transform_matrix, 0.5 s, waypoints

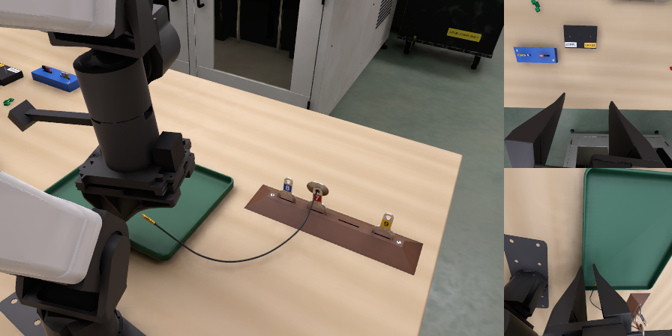R 167 -224 36, 7 -8 -99, 92 39 3, 18. L 398 296 113, -5 -1 -100, 3 100 -1, 75. Camera -46 -552 396, 65 44 -62, 59 -81 5
right matrix: -0.389 0.919 0.066 0.167 0.916 0.393 -0.076 -0.224 -0.096 0.031 -0.995 0.036; gripper: 0.018
left matrix: -0.998 0.032 -0.052 0.398 0.032 0.999 -0.007 0.296 0.052 -0.009 -0.999 0.113; gripper: 0.075

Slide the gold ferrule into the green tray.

right matrix: -0.391 0.919 0.054 0.164 0.915 0.394 -0.082 -0.225 -0.096 0.018 -0.995 0.046; gripper: 0.020
